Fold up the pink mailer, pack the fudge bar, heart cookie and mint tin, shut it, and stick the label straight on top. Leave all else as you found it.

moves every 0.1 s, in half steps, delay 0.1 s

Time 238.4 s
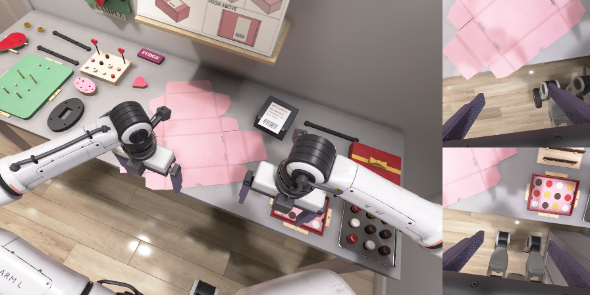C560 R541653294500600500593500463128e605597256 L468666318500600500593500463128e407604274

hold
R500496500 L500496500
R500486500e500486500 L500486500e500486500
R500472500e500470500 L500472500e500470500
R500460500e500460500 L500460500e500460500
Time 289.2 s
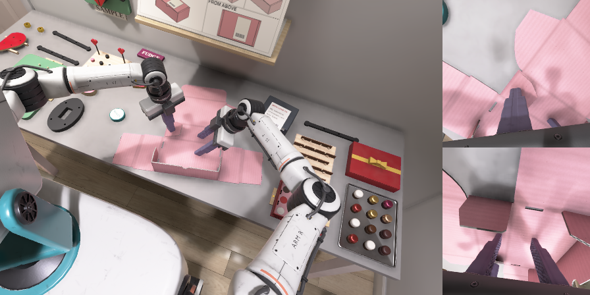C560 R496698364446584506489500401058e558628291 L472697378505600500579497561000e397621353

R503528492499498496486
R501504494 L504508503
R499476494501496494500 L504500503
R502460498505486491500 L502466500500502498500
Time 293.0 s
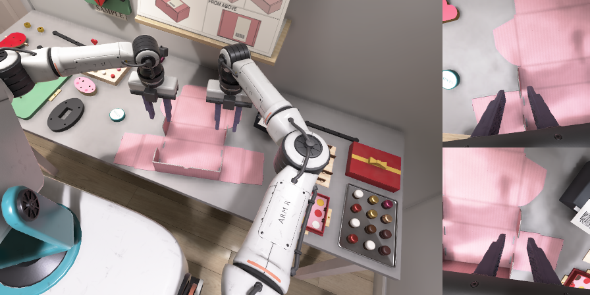C560 R518677368500600491599499487044e546605305 L464680379499600500599501488044e393610355

L506528499
L512556498500502500500
L512564498
L510552499
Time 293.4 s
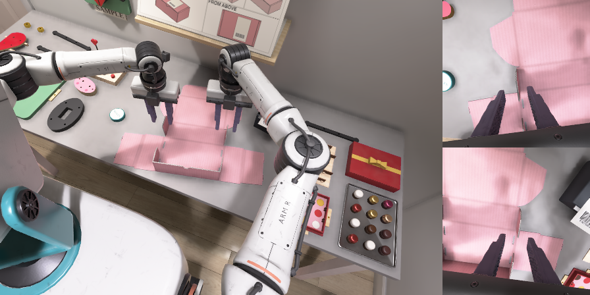C560 R518677368500600491599499487044e546605305 L465686379499600500599501487044e395613354

L504530501
hold
hold
L500500500500500498460
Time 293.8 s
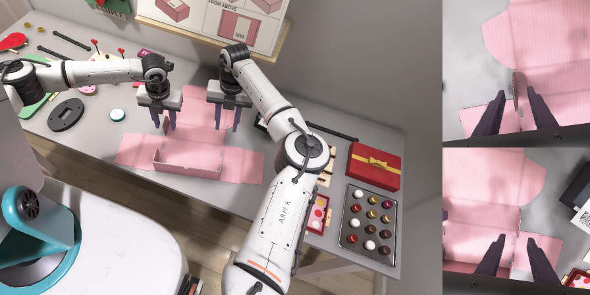C560 R518677368500600491599499487044e546605305 L467693379499600500599501487044e397617354

L500500500500500498460
L500500500500500500460
hold
L500500500500500500470
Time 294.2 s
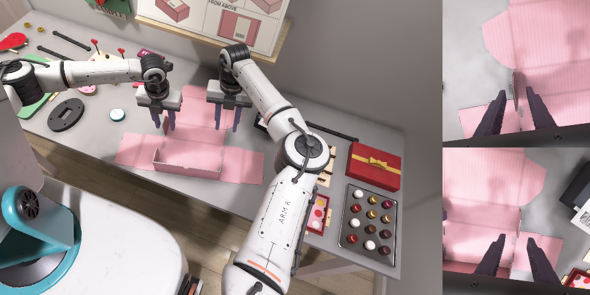C560 R518677368499600491599499487044e546605305 L466693379500600500599500487030e396617354

hold
L500500500502500500500
L500498498508500499500
L499496496516500498500
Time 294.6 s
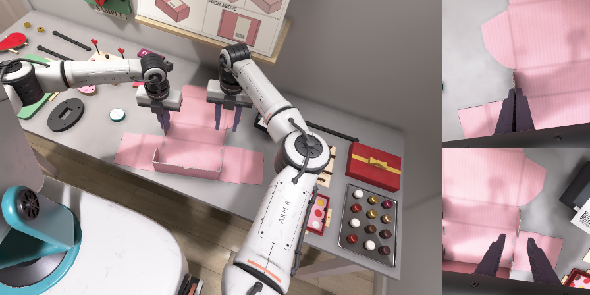C560 R518677368499600491599499487044e546605305 L467693379500600500599500487002e396617354

L499496494525500497500
L499494492533500496500
L497494490537500495500
L498496488537500495500
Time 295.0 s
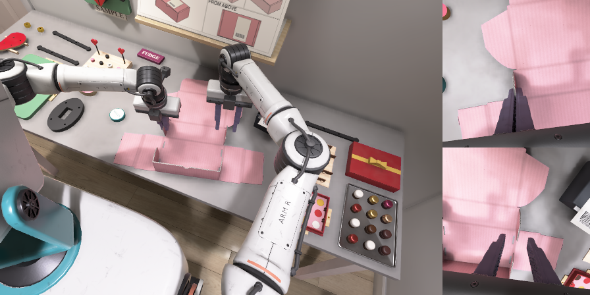C560 R518677368499600491599499487044e546605305 L466692377502598518599501487002e391616354

L498498488535500495500
L500498488535502495500
L500498488537502497500
R500506500 L498498488537500497500
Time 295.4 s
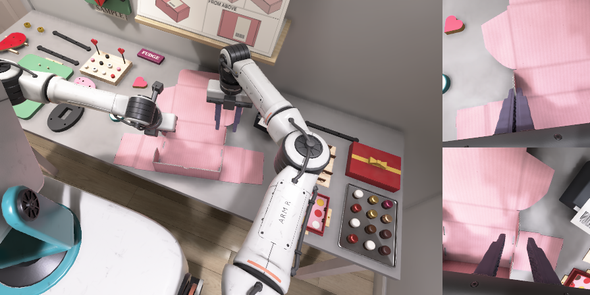C560 R518677368499600491599499487044e546605305 L466691375506590544599500487002e388616353

R501528496 L497500490535500495500
R501552492 L499500490531500496500
R501560494 L501500494520500499500
R501552496
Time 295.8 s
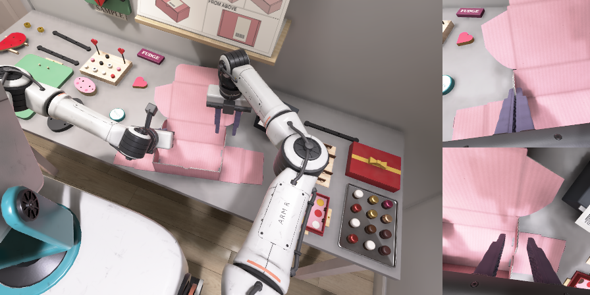C560 R518683368500600491599499487044e547608305 L466690372508575565599500487002e391621352

R500530498
hold
R500500500
R500500500500500500460
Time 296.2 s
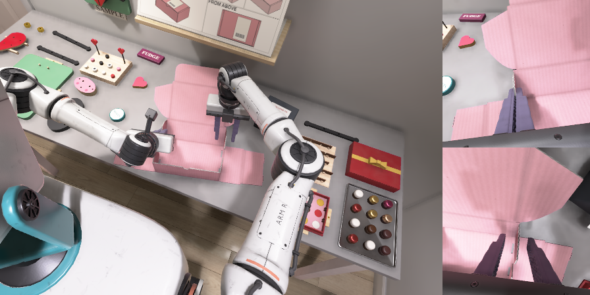C560 R518690367500600491599499487044e546612304 L466690372509574567599500487002e392621352

R500500500500500500460
R500500500500500500460
hold
R500500500500500500466
hold
